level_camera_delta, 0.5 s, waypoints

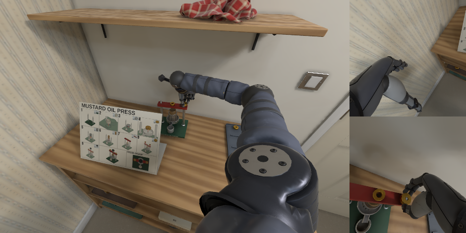R 54 480 666, 0 100 0, 52 0 86, 23, tips 10 27 124, 24 64 125, 6 66 124, -10 43 56, -22 42 51. L -543 241 75, 0 100 0, 73 0 -68, 96, tips 15 12 123, 21 -106 124, 4 -106 125, -13 -107 122, -28 -104 102. Base. Head -47 41. Camera 669, 0 66 75, 100 0 0

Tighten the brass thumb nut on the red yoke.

R500499500500567500485t513531488i497485495m499485493r500500500l500500500 L499500500 B500500500 E501500
